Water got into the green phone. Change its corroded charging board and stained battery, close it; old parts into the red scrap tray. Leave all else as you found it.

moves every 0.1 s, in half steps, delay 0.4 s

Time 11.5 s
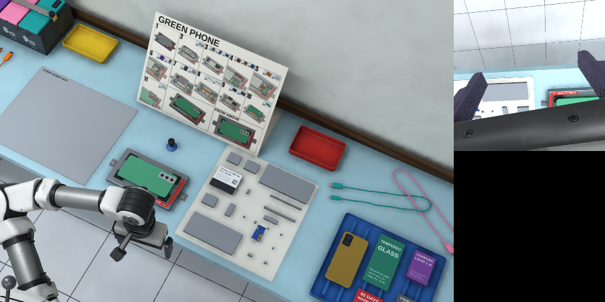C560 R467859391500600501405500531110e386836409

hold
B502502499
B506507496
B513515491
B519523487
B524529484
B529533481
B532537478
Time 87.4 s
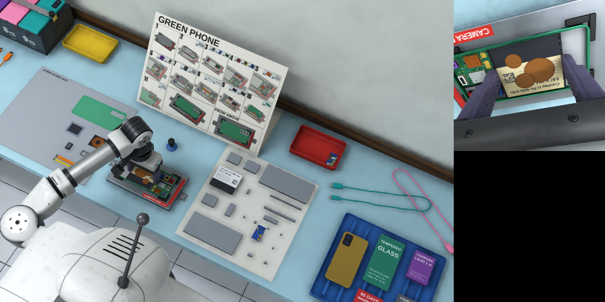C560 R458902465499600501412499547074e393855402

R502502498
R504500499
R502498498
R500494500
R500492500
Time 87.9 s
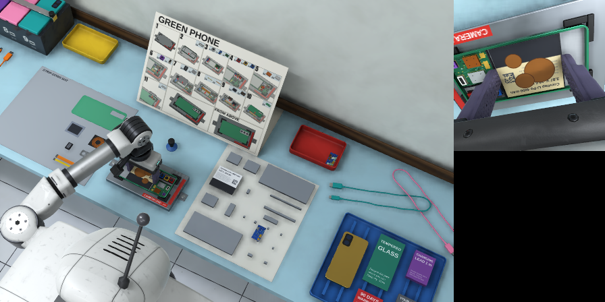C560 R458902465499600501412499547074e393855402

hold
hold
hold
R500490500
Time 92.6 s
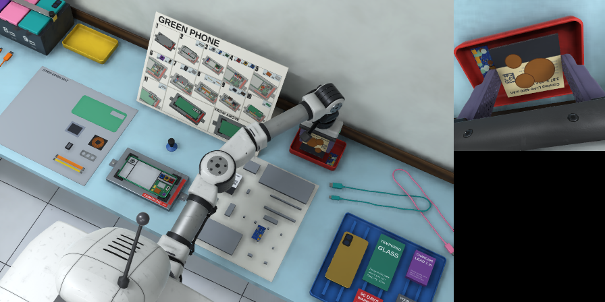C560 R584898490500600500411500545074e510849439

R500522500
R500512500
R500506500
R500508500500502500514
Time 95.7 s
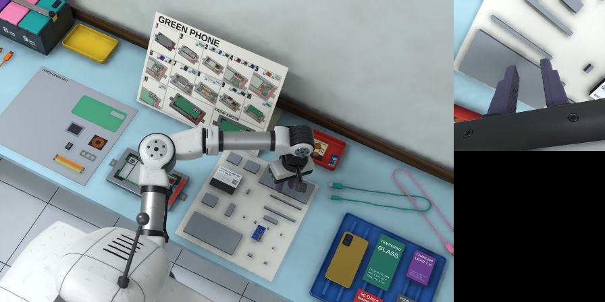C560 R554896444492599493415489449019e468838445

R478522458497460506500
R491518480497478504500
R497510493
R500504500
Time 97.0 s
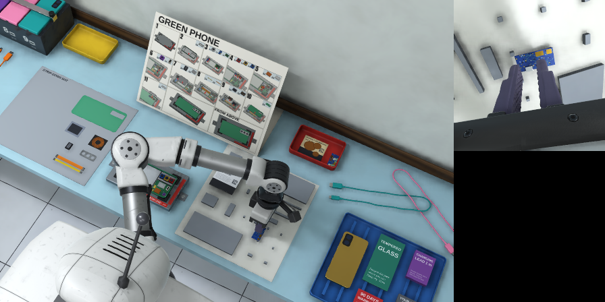C560 R542903425492599486454484413016e456834443

R498508498
R500506500
R500504500
hold
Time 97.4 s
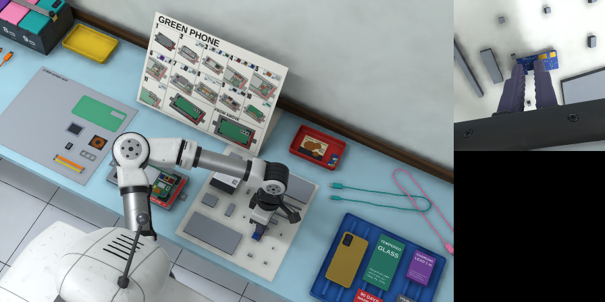C560 R542905425492599486454484413013e457835443

R500500500500500500496
hold
R500500500500500500496
hold
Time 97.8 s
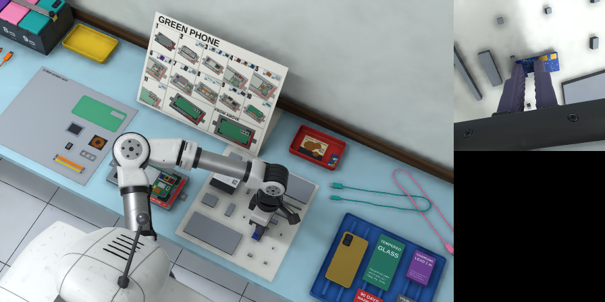C560 R542906425492599486454484413013e457836444

R500500500500500500497
hold
hold
R500500500500500500497
hold
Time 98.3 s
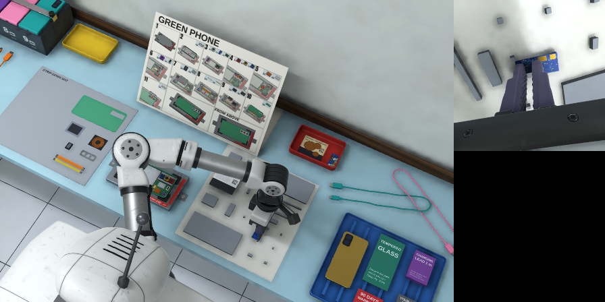C560 R542906425492599486454484413008e457836444

hold
R502490500
R502478502502500498500
R501466504509500495500
R501458504515500492500e485486492
R503454505518500490500e482498495
R501456506518500490500e483494494
R501472504511500493500
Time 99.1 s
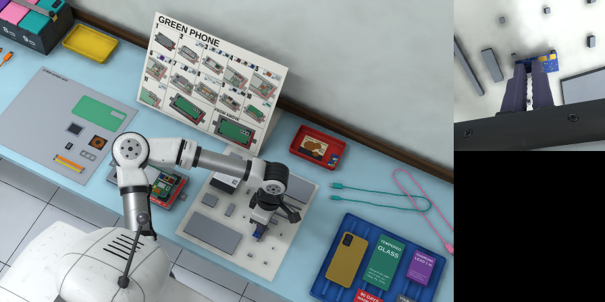C560 R542901425495599490453488412008e456833443

hold
hold
hold
hold
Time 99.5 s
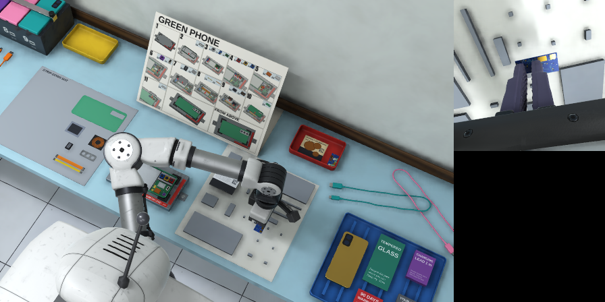C560 R542893426500600500453500412008e452832441

B499503500
B499508500
B498514500
B497519500
B496524500
B496528500
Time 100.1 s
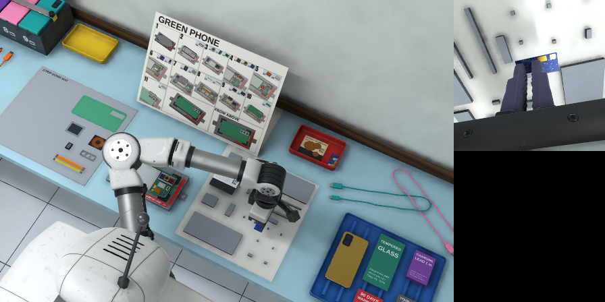C560 R542893426500600500453500412008e451832442

B496532501
B495536501
B494539500
B494541500
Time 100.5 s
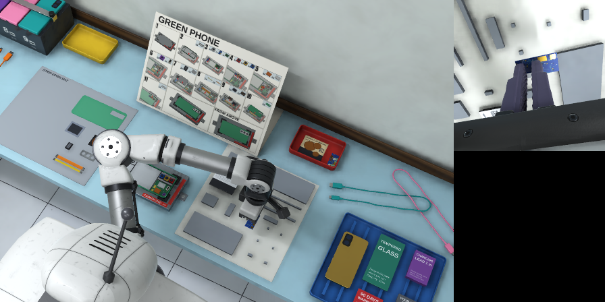C560 R534893429500600500453500412008e442832445

B494542500
R500500500 B493543500
B493543500
B494542501
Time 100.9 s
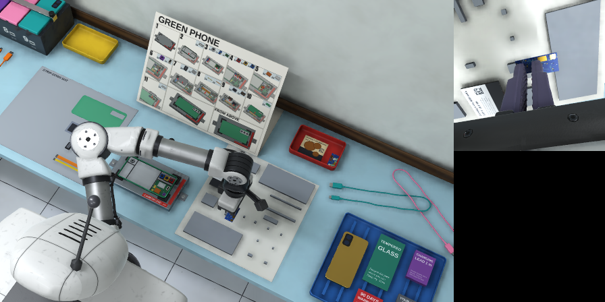C560 R516893435500600500453500412008e426832451

B494541501
B494539500
B495536500
B495532500
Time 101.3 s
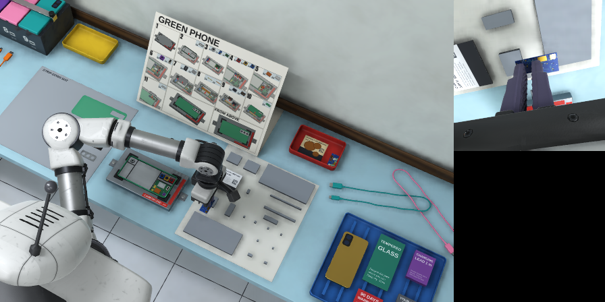C560 R501893441500600500453500412008e409832457

B496528500
B496524500
B497519500
B498514500
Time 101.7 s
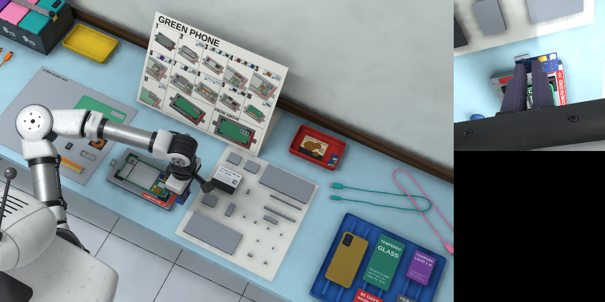C560 R485893446500600500453500412008e394832462

B499509500
hold
hold
hold
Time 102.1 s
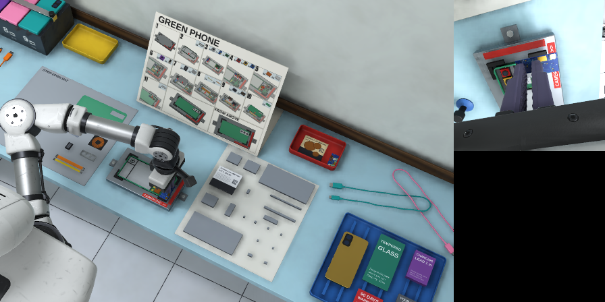C560 R475893450500600500453500412008e385832465

hold
hold
R486498510
R469496522
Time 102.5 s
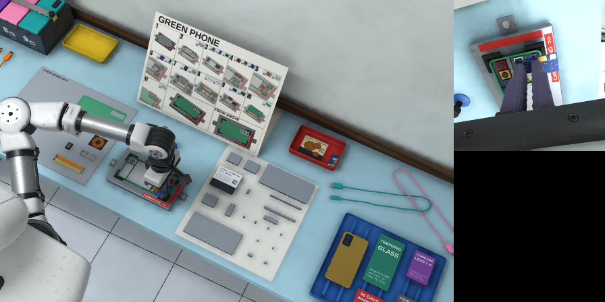C560 R475893450500600500453500412008e385832465

R449496535
R435498547
R424502554
R419506557
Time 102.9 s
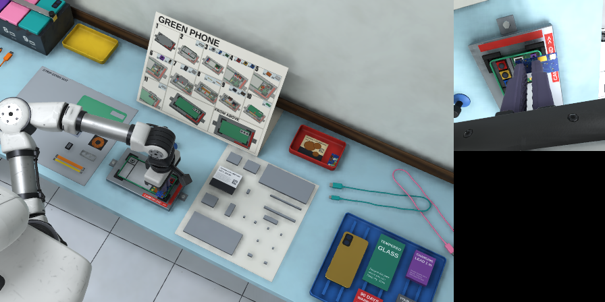C560 R473893452500600500453500412008e381832464

R424512554
R432520549
R455530532
R478532515502498500500
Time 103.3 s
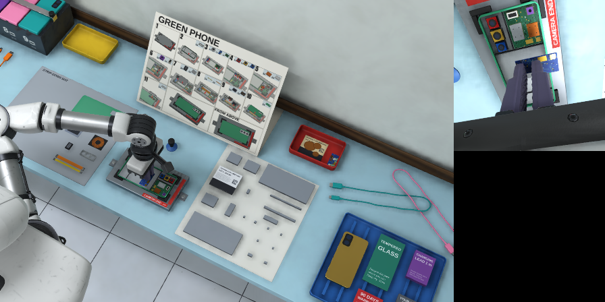C560 R456893463500600499453500412008e365835459

R493524505
R498510502
R500504500
hold
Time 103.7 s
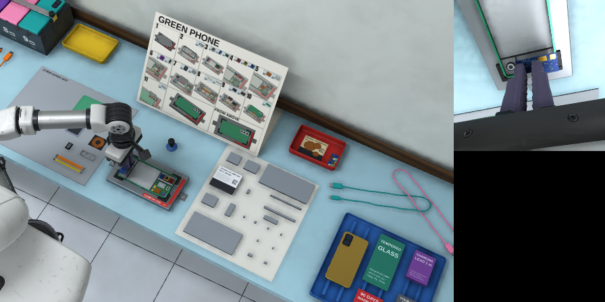C560 R446899470500600500454500411008e356840456

hold
hold
hold
hold
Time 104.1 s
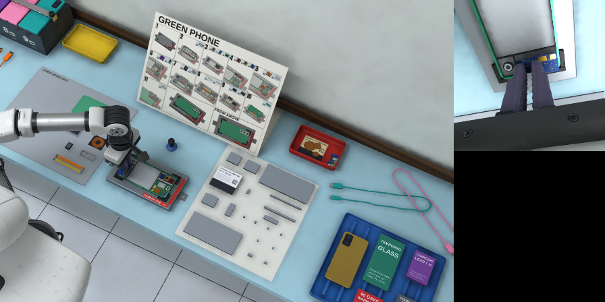C560 R446900471500600500454500411008e356840456

R502500498
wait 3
R502502500
R502506500
R502508500
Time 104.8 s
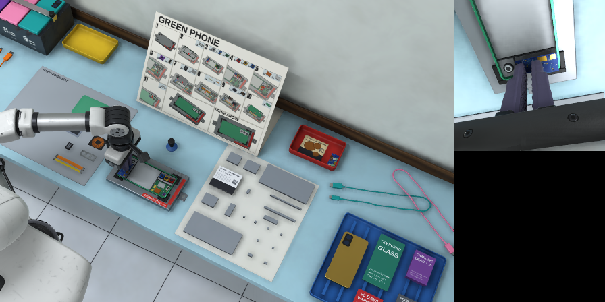C560 R446900471500600500454500411008e356840456

R500508500
R500506500
R500504500
hold
hold
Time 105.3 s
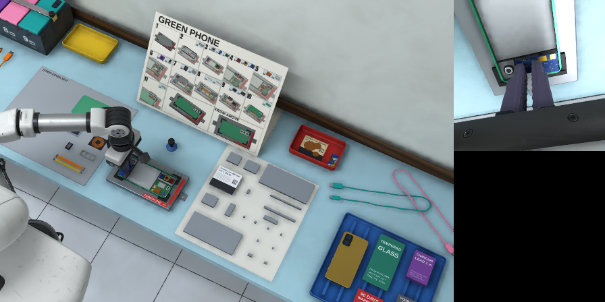C560 R446901471500600500454500411008e356841456

hold
R500500500500502500506
hold
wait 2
R500498500
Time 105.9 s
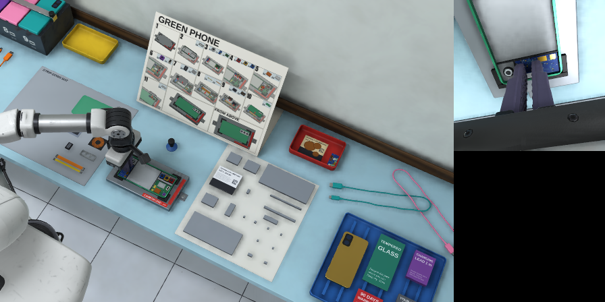C560 R446902471500600500453500412008e356841456

R500492500
R497490492
R491492477
R490496474
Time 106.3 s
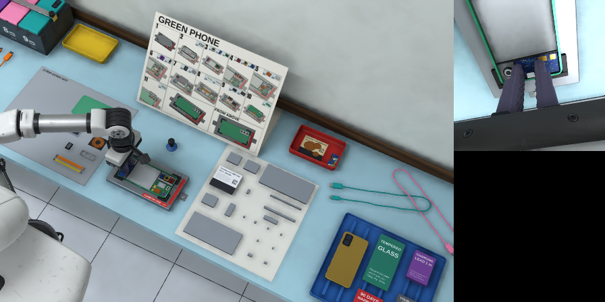C560 R446902471500600500453500412014e356841456

R494498485
hold
hold
R500500500500500500486
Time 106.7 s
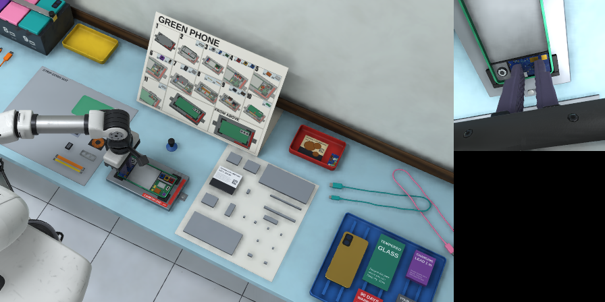C560 R445900467500600500453500412014e355840455

hold
hold
hold
hold
hold
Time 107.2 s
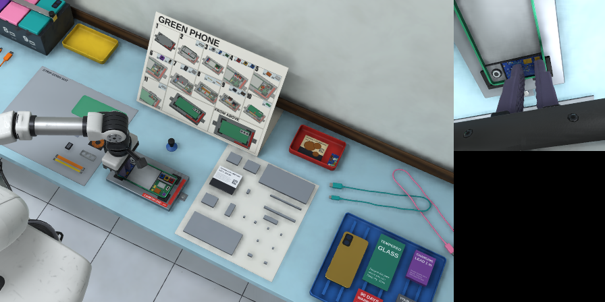C560 R445900466500600500453500412011e354840454

R500504500
R500512500
R500516500
R500514500
hold
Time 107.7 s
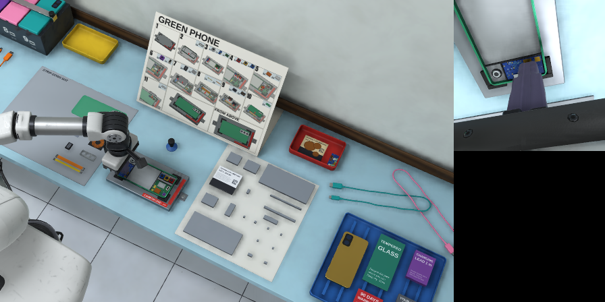C560 R445901466500600500453500412000e354840455

hold
R500492500
R502480500
R514472500500504500500
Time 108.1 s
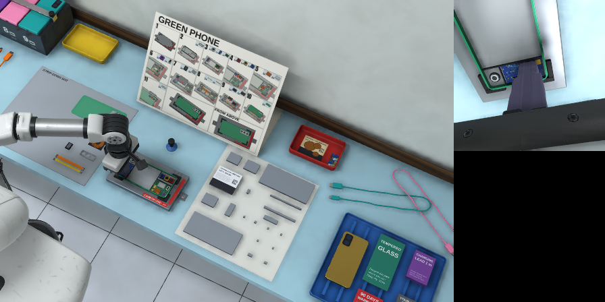C560 R445903466500600500453500412000e354841455

R533474499498512500500
R561480497500532500500
R583488496500552500540
R600494494500562500540
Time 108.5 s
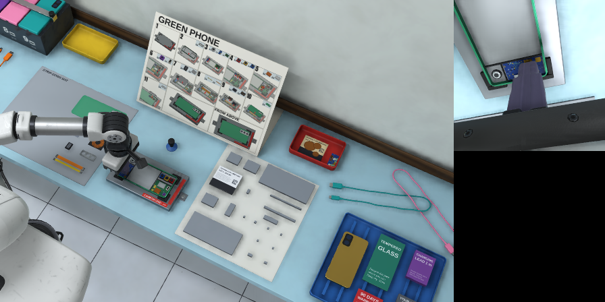C560 R447898466500600500451500413000e355839455

R604496495500562500540
R606498495500562500540
R608500493500562500540
R608500493500562498540
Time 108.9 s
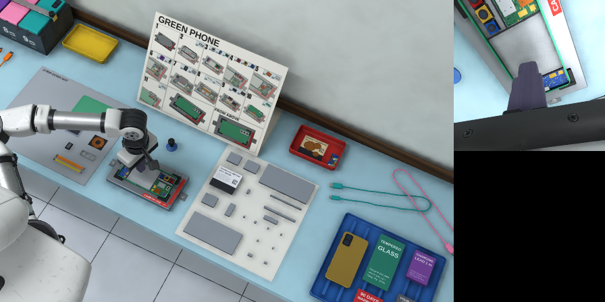C560 R465896465500600500422500437005e371839463

R606502493500562498540
R606502495500562498530
R606504495500562498500
R602508494500562498500
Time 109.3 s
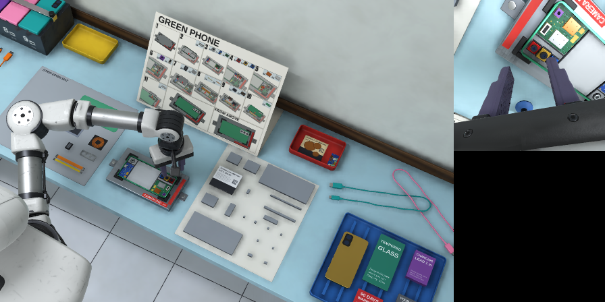C560 R488896464499600499402499478062e395842470

R594512495502560498500
R569516496502552498500
R545518498500540498500
R520514501500522498500
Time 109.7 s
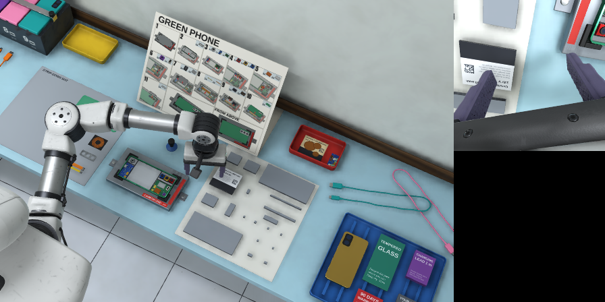C560 R510897462499600499403499524085e417845470

R506510501
hold
R500500502500500500500
R500500500
